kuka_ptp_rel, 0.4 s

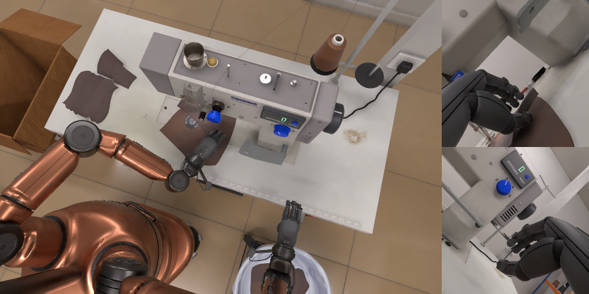R joints 83 35 10 113 -81 -75 10, 344 -526 874, 77 1 -64, 64 1 77, 22, tips 13 22 105, 18 57 105, 3 56 105, -11 57 102. L joints -4 102 48 90 -4 -79 -70, 507 -259 787, 64 -23 -73, -69 24 -68, 19, tips 13 -23 104, 18 -57 105, 4 -53 105, -11 -55 102. Torso joints 47. Camera 226 -362 1801, 25 9 -97, 31 -95 -1

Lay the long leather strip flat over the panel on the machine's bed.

R: GRIP(22.0)
L: PTP_REL {A1 1.84, A2 -0.85, A3 -1.49, A4 9.79, A5 -1.69, A6 -7.97, A7 0.66}
L: GRIP(22.6)
L: SET_thumb({thumb_x 0.2, thumb_y -2.1, thumb_z 0.4})
L: SET_index({index_x 0.2, index_y 1.7, index_z -0.1})
L: SET_middle({middle_x 0.0, middle_y 0.3, middle_z 1.0})
L: SET_ring({ring_x 0.0, ring_y -1.2, ring_z 0.0})
